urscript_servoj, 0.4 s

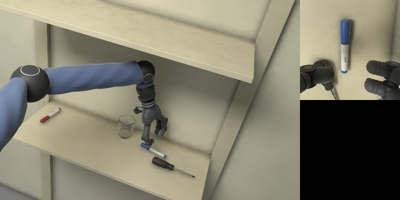R joints 99 29 92 62 71 20 -127, 536 -1072 82, -21 -28 -94, 53 -84 13, 46, tips 0 -35 158, 15 33 160, -15 33 160. Torso joints 679. Camera -308 -455 940, 71 -46 -53, -44 -88 17
servoj([1.7194, 0.5039, 1.6013, 1.0822, 1.2309, 0.3568, -2.2109])
rq_move(179)
set_thumb([0.000, -0.035, 0.158])
set_index([0.015, 0.033, 0.160])
set_middle([-0.015, 0.033, 0.160])
set_torso([0.679])

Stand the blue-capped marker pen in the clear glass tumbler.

servoj([1.8375, 0.5819, 1.7640, 1.0400, 1.2227, 0.4311, -2.2608])
rq_move(192)
set_thumb([0.000, -0.031, 0.158])
set_index([0.015, 0.029, 0.160])
set_middle([-0.015, 0.029, 0.160])
set_torso([0.681])
